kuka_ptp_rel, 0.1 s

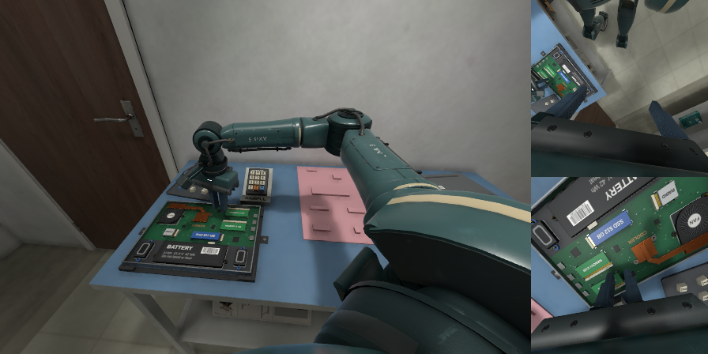R joints 93 46 -95 97 -87 86 -66, 483 -209 65, -1 4 -100, 89 46 1, 18. L joints 157 36 -112 99 145 -104 59, 316 157 399, 0 0 -100, 0 100 0, 110. Torso joints 324. Base. Head -40 36. Camera 97 -56 448, 62 -52 -58, -64 -77 0

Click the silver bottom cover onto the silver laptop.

R: PTP_REL {A1 0.25, A2 4.29, A3 0.17, A4 3.52, A5 -0.03, A6 0.28, A7 6.68}
